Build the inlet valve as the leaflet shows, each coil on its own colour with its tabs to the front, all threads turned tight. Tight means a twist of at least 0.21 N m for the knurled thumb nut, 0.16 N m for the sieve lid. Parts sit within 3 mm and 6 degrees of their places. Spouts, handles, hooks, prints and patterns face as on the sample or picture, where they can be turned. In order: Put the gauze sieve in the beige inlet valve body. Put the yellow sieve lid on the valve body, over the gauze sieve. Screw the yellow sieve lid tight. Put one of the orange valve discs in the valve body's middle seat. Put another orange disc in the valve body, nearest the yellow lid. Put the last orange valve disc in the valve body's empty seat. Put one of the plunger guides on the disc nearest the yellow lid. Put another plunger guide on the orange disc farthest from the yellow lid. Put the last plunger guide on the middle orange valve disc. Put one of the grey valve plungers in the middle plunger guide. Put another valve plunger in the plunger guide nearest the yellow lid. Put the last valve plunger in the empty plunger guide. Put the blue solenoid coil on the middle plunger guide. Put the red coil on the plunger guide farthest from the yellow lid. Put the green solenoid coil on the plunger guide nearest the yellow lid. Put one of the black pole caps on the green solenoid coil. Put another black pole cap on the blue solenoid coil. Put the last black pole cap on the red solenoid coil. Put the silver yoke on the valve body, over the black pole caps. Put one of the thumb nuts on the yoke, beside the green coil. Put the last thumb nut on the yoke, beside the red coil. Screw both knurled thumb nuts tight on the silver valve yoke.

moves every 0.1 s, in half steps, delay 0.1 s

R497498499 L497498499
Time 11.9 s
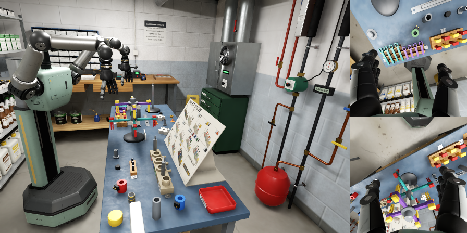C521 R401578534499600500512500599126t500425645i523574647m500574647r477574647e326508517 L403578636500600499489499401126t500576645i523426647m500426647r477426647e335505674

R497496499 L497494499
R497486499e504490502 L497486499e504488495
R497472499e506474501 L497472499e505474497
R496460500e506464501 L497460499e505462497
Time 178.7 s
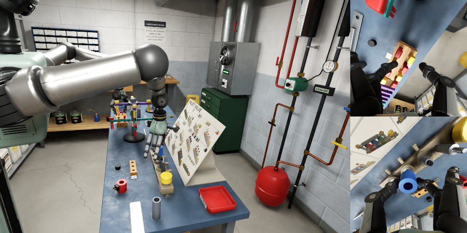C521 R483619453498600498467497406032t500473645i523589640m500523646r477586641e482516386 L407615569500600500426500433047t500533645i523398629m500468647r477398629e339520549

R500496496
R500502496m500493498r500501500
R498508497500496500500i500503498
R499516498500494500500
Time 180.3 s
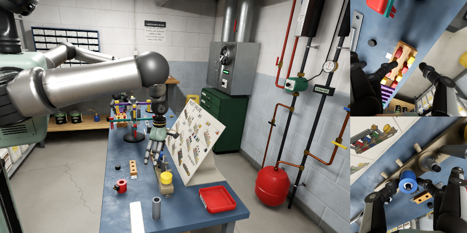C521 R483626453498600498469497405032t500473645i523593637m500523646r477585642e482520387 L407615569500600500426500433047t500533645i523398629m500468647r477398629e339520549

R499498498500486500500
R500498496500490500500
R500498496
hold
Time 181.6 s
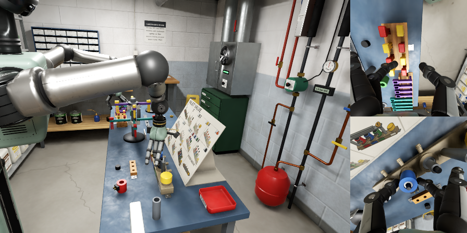C521 R483625453498600497476497403036t500471645i523593637m500525647r477585642e482518387 L394615587500600499400500497047t500533645i523398629m500468647r477398629e333523549

R495444496502506499500t500490500m500511500r500513492 L469496536502576499500
R487446491502516499500t500491500m500510500r500512492e494468487 L469498536500576500500
R471466480500536500500i500504497r500509493 L468498539500576500500e514506503
R458490470502556499500i500504497r500505496 L468496544502576499500e514506503
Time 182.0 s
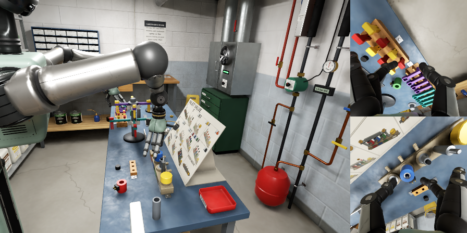C521 R482615452499600498470498405054t500463645i523595635m500535647r477597634e481513384 L388615595500600499411501545047t500533645i523398629m500468647r477398629e333524549

R456506468502568499500i500504497r500503498 L459498552502574499500e518504503
R462510474502570499500i500504496r500504496 L456496558502572499500e528504504
R465510477502570499500i500504496r500504497e505508490 L456498558502560499500e534506505
R465510477500568500500e500494493 L464498548502540499500e535508506
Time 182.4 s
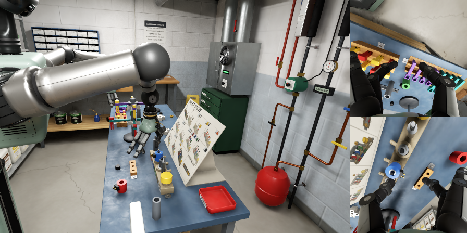C521 R473615446499600500430499429060t500460645i523599632m500538647r477599632e483515378 L379614607500600499449501586047t500533645i523398629m500468647r477398629e336525550

R460510473500570500500e502502492 L478496525503522501500e525508506
R456514471502566499500e506516491 L493496504
R461524472502550499500
R475532478500532500500
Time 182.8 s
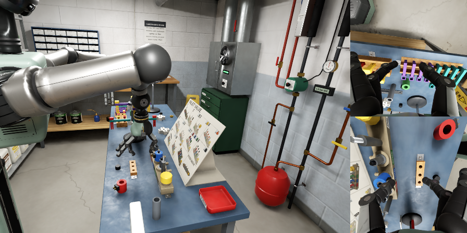C521 R465617441500600500404500473061t500460645i523602629m500538647r477602629e484516376 L374614614500600500467500594047t500533645i523398629m500468647r477398629e339526550

R486524490500516500500 L498498497500500500500
hold
hold
hold
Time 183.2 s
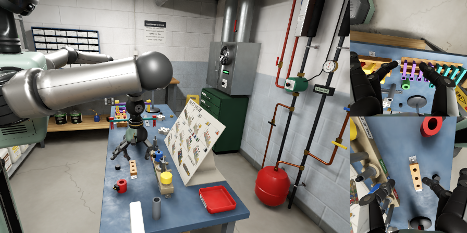C521 R461622439501600500401501488061t500460645i523602629m500538647r477602629e485520376 L374614614500600500467500594047t500533645i523398629m500468647r477398629e339526550

hold
hold
hold
L499498494
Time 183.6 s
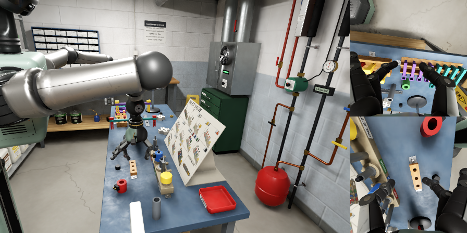C521 R461622439500600500401500487061t500460645i523602629m500538647r477602629e485520376 L374614614500600500467500594047t500533645i523398629m500468647r477398629e339526550

hold
hold
hold
B500503495
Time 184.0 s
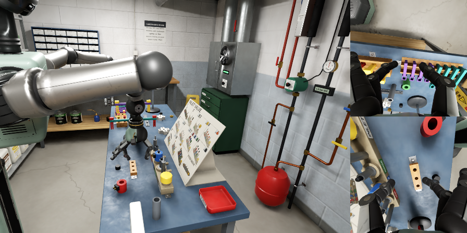C521 R461622439500600500401500487061t500460645i523602629m500538647r477602629e485520376 L374614613500600500467500594047t500533645i523398629m500468647r477398629e339526550

B501513481
B502526463
B504536449
B505539444
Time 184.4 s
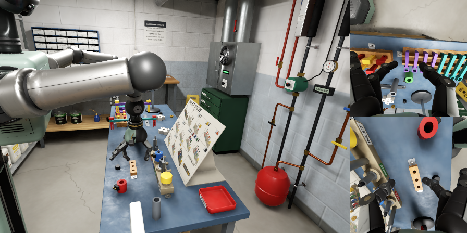C521 R461622437500600500400500495061t500460645i523602629m500538647r477602629e481520374 L388614618500600501474500597047t500533645i523398629m500468647r477398629e345526556

R498500501 B504536447
R500500496 B503527459
B501515477
hold
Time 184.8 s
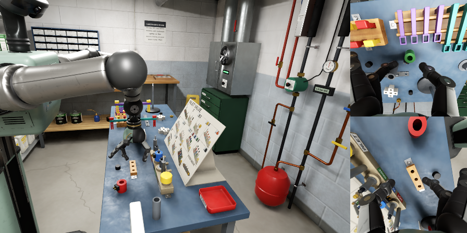C521 R459622437500600500400500510061t500460645i523602629m500538647r477602629e468520369 L414615626500600500489500599047t500533645i523398629m500468647r477398629e365526572

hold
hold
hold
hold
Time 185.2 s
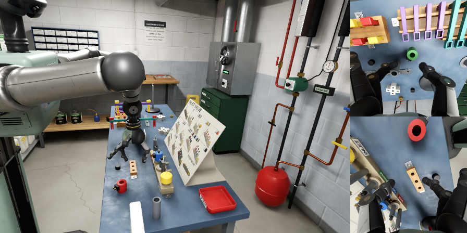C521 R459622435501600500400501510061t500460645i523602629m500538647r477602629e468520369 L413614624500600500488500599047t500533645i523398629m500468647r477398629e364526571

L498500501
hold
hold
hold
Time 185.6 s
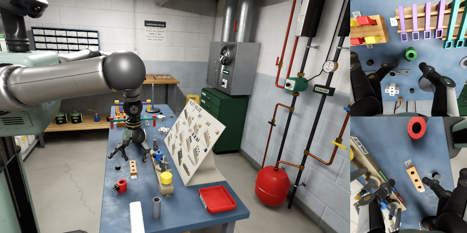C521 R459622436500600500400500510061t500460645i523602629m500538647r477602629e468520369 L413615625500600500488500599047t500533645i523398629m500468647r477398629e365526571

hold
R490504473
R482508445
R472510418
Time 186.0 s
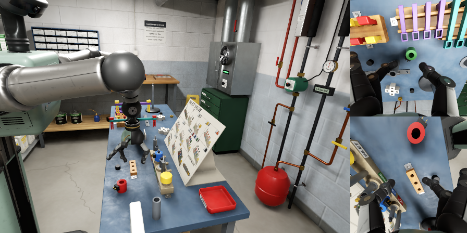C521 R457623430500600500400501510061t500460645i523602629m500538647r477602629e468521364 L413615626500600500488500599047t500533645i523398629m500468647r477398629e365526571

R467512403
R470512410501502502500
R477512429
R487506461
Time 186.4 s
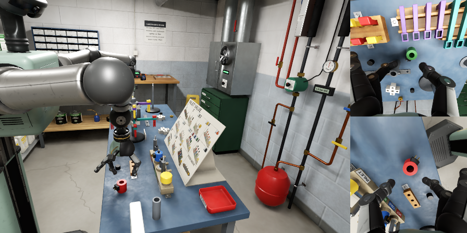C521 R451626412500600501401500511061t500460645i523602629m500538647r477602629e465523346 L413614625500600500488500599047t500533645i523398629m500468647r477398629e365526571

Re498494497
hold
hold
R496516498t500502500m500498500
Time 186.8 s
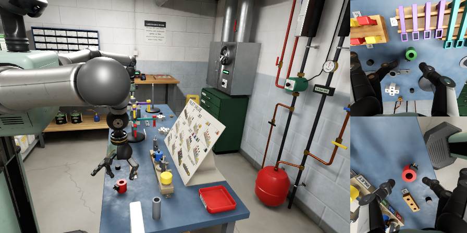C521 R451626411500600500401500511061t500460645i523602629m500538647r477602629e465522346 L413615626500600500488500599047t500533645i523398629m500468647r477398629e365526571

R496534498t500505500m500495500
R497540499t500509500m500491500
R497538499t500511500m500489500
R497530499m500492500
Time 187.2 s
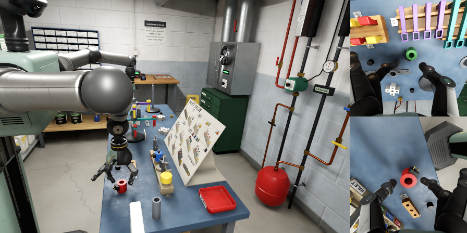C521 R450634411500600500401500511047t500467645i523602629m500531647r477602629e466528347 L413614625500600500488500599047t500533645i523398629m500468647r477398629e365526571

R499518498t500509498i500498502m500486497r500498502
R499508498t500501500i500501500m500498500r500501500
R498502497t500503500m500498500
Rt500508498i500498501m500489497r500499501
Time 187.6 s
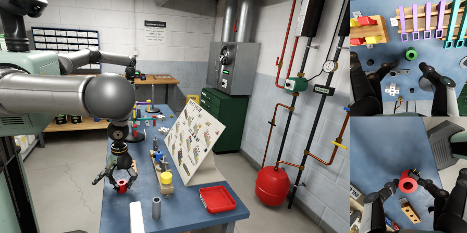C521 R450637411500600500401500511035t500472645i523603629m500524646r477602629e466530348 L413614625500600500488500599047t500533645i523398629m500468647r477398629e365526571

Rt500517495i500495504m500476491r500496503
Rt500520493i500494505m500470487r500493506
R499496498t500517494i500494504m500475490r500493505
R502478503500502500500t500516495i500496503m500477491r500494505
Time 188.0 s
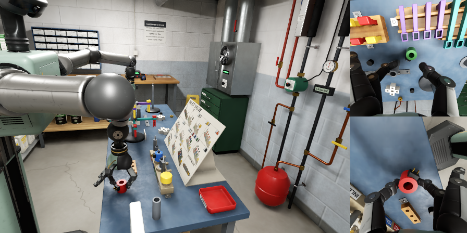C521 R450637411500600500401500511030t500474644i523593637m500522646r477596635e466530348 L413614625500600500488500599047t500533645i523398629m500468647r477398629e365526571

R507460515500504500500t500514496i500497502m500480493r500493505
R519454542502508499500t500512497m500482494r500493504
R535454570503514498500i500500499m500483494e509472556
R544454586506522499500t500511497i500501499m500484495r500495503e508470561
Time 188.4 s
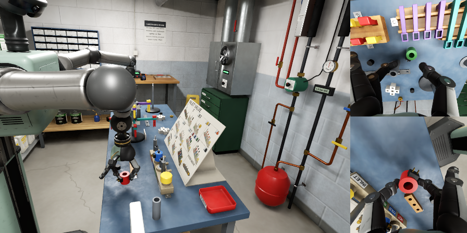C521 R454629418500600501401500515030t500474644i523587641m500522646r477589640e467526351 L413614625500600500488500599047t500533645i523398629m500468647r477398629e365526571

R545456587506526499500t500510497m500485495r500493504
R541460580506528499500m500486496r500493504
R539460577507530496500t500509498
R540460579508530495500m500487496r500497501
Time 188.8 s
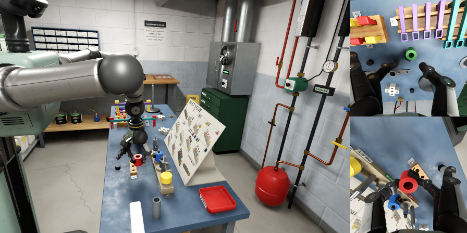C521 R465619439503600505407501538031t500474644i523584643m500523646r477581644e468520367 L413614625500600500488500599047t500533645i523398629m500468647r477398629e365526571

R539458582507530496500t500508498r500497501
R543458587507526496500m500488496e494478573
R544458588505522497500t500507498m500489497r500498501e485462581
R538462575503516498500e483468574
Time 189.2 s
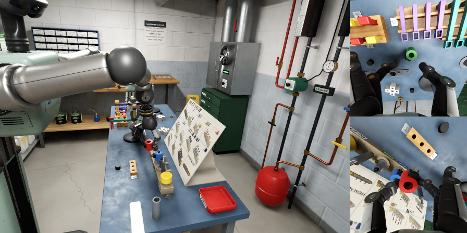C521 R473612456506599508416501554031t500474645i523584643m500523646r477579645e468517377 L413614625500600500488500599047t500533645i523398629m500468647r477398629e365526571

R528470556503510498500e487484555
R514482529m500490497
Rt500506498
hold
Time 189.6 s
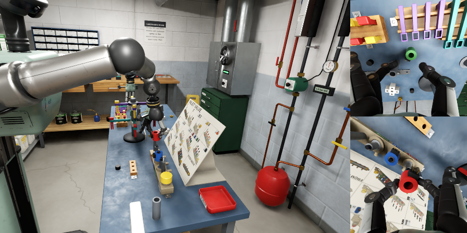C521 R479607467507599509420501559031t500474645i523584643m500523646r477577645e465512389 L413615626500600500488500599047t500533645i523398629m500468647r477398629e364526571

hold
R499514498500512500500m500489497
R499532498501522502500t500508498m500488496
R500536496501516502500m500487496
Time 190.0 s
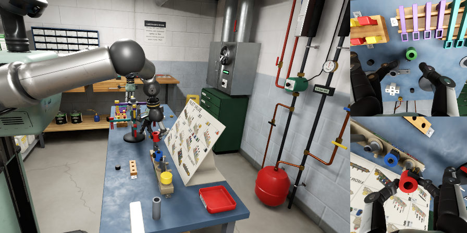C521 R479609466508599509423500564031t500474644i523584643m500523646r477577645e465513390 L413614625500600500488500599047t500533645i523398629m500468647r477398629e365526571

R500530496
R498524497
R496516498
R498512497
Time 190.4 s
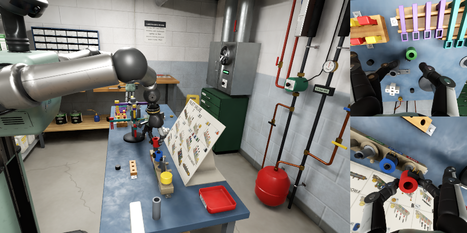C521 R479616466507599509426500568031t500474644i523584643m500523646r477577645e466519390 L413614625500600500488500599047t500533645i523398629m500468647r477398629e365526571

R499508498
R500504500
R502502499499500503500
R504504500489500512500
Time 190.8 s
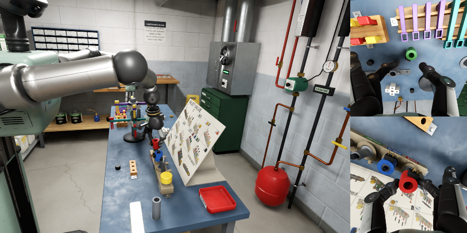C521 R479618467507599509426499568031t500474644i523584643m500523646r477577645e467520391 L413614625500600500488500599047t500533645i523398629m500468647r477398629e365526571

R504504502480500517500
R500500504485500514500
R498498501
hold
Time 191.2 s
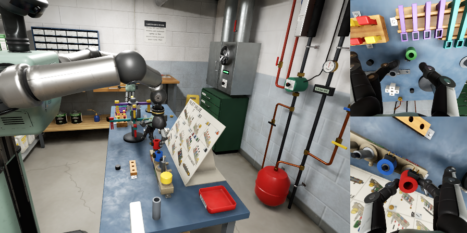C521 R480619468497600498426499568031t500474644i523584643m500523646r477577645e464521400 L413615626500600500488500599047t500533645i523398629m500468647r477398629e365526571

hold
hold
hold
hold
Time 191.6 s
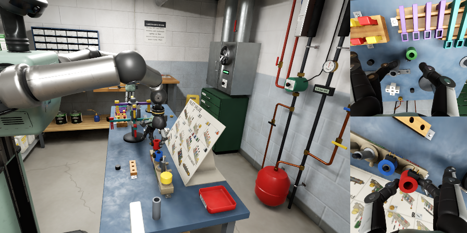C521 R480619467497600499426499568031t500474644i523584643m500523646r477577645e464521400 L413614625500600500488500599047t500533645i523398629m500468647r477398629e364526571

R497498499
hold
hold
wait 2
R497504499
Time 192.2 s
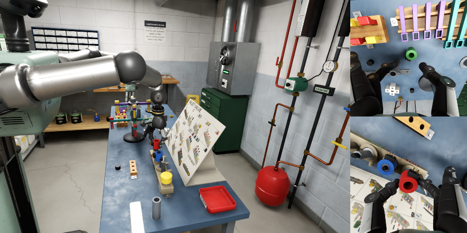C521 R480619467497600499426499568031t500474644i523584643m500523646r477577645e464521400 L413614625500600500488500599047t500533645i523398629m500468647r477398629e364526571

R497512499500498500500
R498518497
R498522497
R499520498
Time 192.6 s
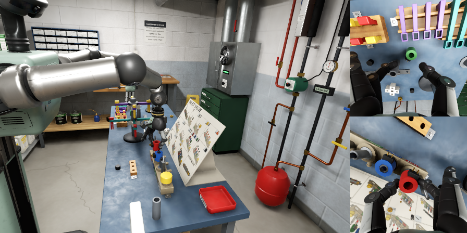C521 R479621468497600498426499567031t500474644i523584643m500523646r477577645e464523401 L413614625500600500488500599047t500533645i523398629m500468647r477398629e365526571

R499518498
R498514497
R498510497
hold
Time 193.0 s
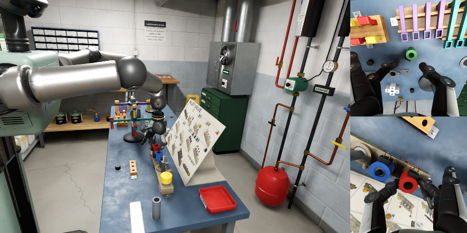C521 R479626468497600498426499567031t500474644i523584643m500523646r477577645e465526401 L413614625500600500488500599047t500533645i523398629m500468647r477398629e365526571

hold
hold
hold
L500512500500496496500t500502500m500499500
L501526506502494492500t500506500m500495500
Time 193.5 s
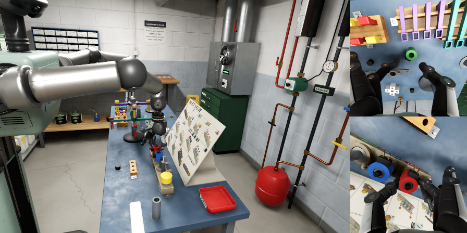C521 R479626468497600499426499567031t500474644i523584643m500523646r477577645e465526401 L414615625501600500488500599047t500533645i523398629m500468647r477398629e364527572

L500530507503492489500t500507500m500493500
L500528504502490485500t500506500
L498532501502490485500e470530505
L499532498503492489500e475532506
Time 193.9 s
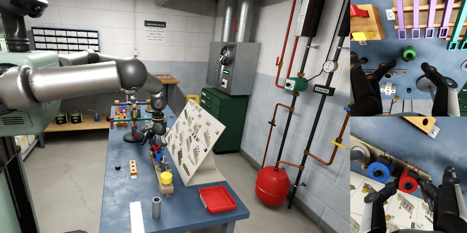C521 R479627468497600498426499567031t500474644i523584643m500523646r477577645e465526401 L414621627508600501482500598058t500538645i523398629m500463647r477398629e360530573

L499518498503494493500e488520503
Le498506501
hold
hold
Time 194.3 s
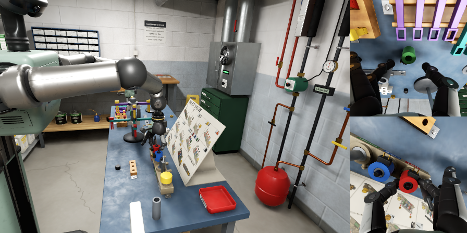C521 R479626468497600499426499567031t500474644i523584643m500523646r477577645e465526401 L414626628514599503478500598060t500540645i523398629m500462647r477398629e355534573

hold
hold
L496498498
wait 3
R498500497t500504499i500502499m500494498 L498514497t500496500m500503500
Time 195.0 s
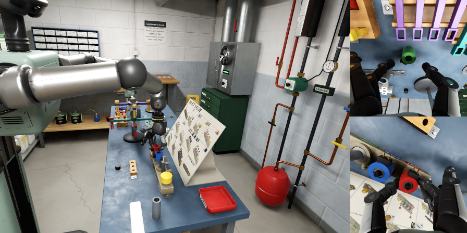C521 R479626468497600499426499567031t500474644i523584643m500523646r477577645e465526401 L414626628514599503478500598060t500540645i523398629m500462647r477398629e355534573

Rt500501500i500501500m500499500 L498532497t500493500m500507500
Rt500499500m500501500 L498540497t500490500m500510500
R499498498t500499500 L498538497t500488500m500512500
R499494498t500499500i500499500m500501500 L498528497t500496499m500506499
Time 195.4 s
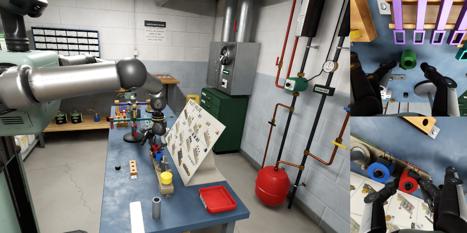C521 R479627467497600499426499567033t500473645i523585643m500524647r477577645e465526401 L414632628514599503478500598050t500535645i523398629m500467647r477398629e356536573

R498488497t500498500i500501500m500501500r500502499 L498518497t500485496i500504503m500522493r500504504
R498470497t500494500i500503498m500506500r500506497 L498506497500500500500t500498500i500500499m500501500r500499500
R498452497t500491500i500511493m500509500r500514492 Lt500499500i500499499m500501500
R496442490t500494500i500511492r500516491e492456495 Lt500490498i500501501m500515496r500501501
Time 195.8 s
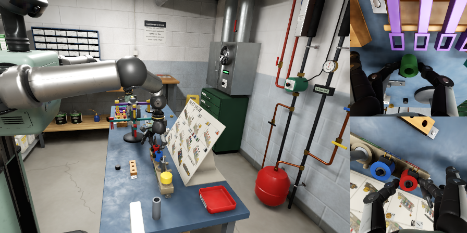C521 R480622468498600499426499567040t500470645i523586642m500527647r477581644e465522400 L414637628513599503478500598033t500527644i523400631m500476645r477398630e357538573

R493440478i500510493r500516490e490442488 Lt500480493i500504503m500530487r500505504
R489448448i500505496r500512491e499448453 Lt500476491i500506505m500534484r500508506
R484464418i500505496r500508494e509466424 L498492497t500478492i500506505m500531486r500507506
R480484401500502500500i500504497e512482407 L500474496t500481494i500506505m500528489r500506505
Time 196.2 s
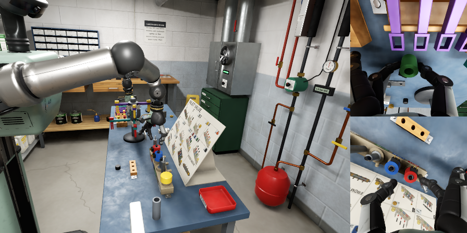C521 R478612462498600498426499567051t500465645i523595636m500533647r477598633e464513395 L414637628513599503478500598029t500525644i523402633m500478645r477403634e357538573

R480500397i500504497r500504496e511496405 L500452496t500483494i500507505m500525490r500507504
R480508397i500504497r500502498e506500409 L498428497t500484495i500507504m500524491
R478510398500500500500i500504496e501502407 L502410496500502500500t500486496i500507504m500522492r500503502
R478510398501502497500e495504409 L526416481500506500500t500487496i500507504m500521493
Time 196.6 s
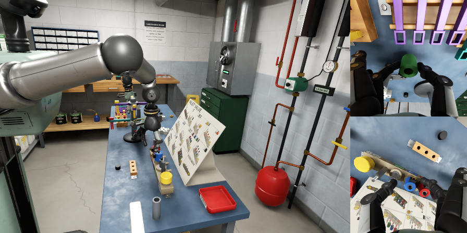C521 R474611441498600499426499568051t500465645i523599633m500534647r477602630e466511373 L414628628513599503478500598029t500525644i523410638m500478645r477412641e355535573

R480512397i500503497e489506408 L552434463500510500500i500507504m500520493
R481512399500502500500e484508411 L571452451501516502500t500488497i500507504m500519494r500497498
R482512396e478508408 L581460444501518502500i500507503m500518494
R480510397500502500500 L582462439501520502500t500489497
